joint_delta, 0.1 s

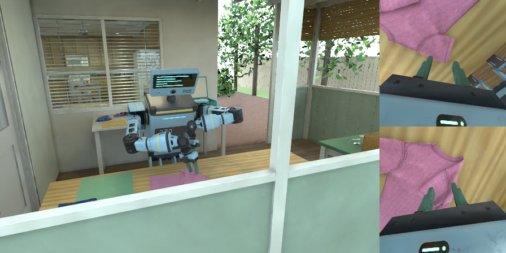R joints 100 18 -77 88 -103 82 128, 531 4 897, 6 27 -96, 86 48 19, 42. L joints 121 26 -102 133 81 -74 43, 327 48 907, 6 -13 -99, -90 -43 0, 49. Torso joints 414. Base. Camera 1818 -474 1547, -91 32 -26, 34 94 -2

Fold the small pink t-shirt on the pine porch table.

R496516490514521521432500
